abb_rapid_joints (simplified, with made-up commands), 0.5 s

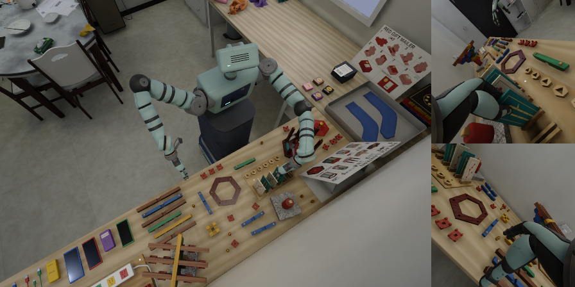R joints 48 147 -74 137 -62 12 171, 315 -460 954, 0 0 -100, 100 0 0, 81, tips 13 -10 103, 18 89 104, 3 90 105. L joints 83 27 -50 60 120 -87 -22, 592 -12 909, 0 0 -100, 1 100 0, 0, tips 13 -34 104, 18 -44 104, 3 -44 106. Torso joints 195. Base. Camera 765 -464 2052, -40 19 -90, 51 86 -4
T_ROB_R: MoveAbsJ [47.9,146.9,-73.7,136.7,-62.5,12.3,171.3], v10, fine, tool0;
T_ROB_R: g_MoveTo 80.6;
T_ROB_R: Set_thumb [12.6,-10.3,103.3];
T_ROB_R: Set_index [17.8,89.0,104.3];
T_ROB_R: Set_middle [3.4,89.6,105.3];
T_ROB_L: MoveAbsJ [83.2,26.7,-50.5,60.3,120.1,-86.8,-22.3], v10, fine, tool0;
T_ROB_L: g_MoveTo 0.0;
T_ROB_L: Set_thumb [12.7,-34.2,104.1];
T_ROB_L: Set_index [17.5,-43.9,104.4];
T_ROB_L: Set_middle [3.0,-44.0,105.6];
Set_torso [194.5];
Set_base [0.0,0.0,0.0];

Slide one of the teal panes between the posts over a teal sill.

T_ROB_L: MoveAbsJ [91.2,28.6,-49.0,59.8,126.9,-94.4,-15.2], v200, fine, tool0;
T_ROB_L: Set_thumb [19.8,-74.9,74.4];
T_ROB_L: Set_index [15.5,-18.3,87.8];
T_ROB_L: Set_middle [4.4,-26.3,95.2];
Set_base [-0.1,0.1,0.0];
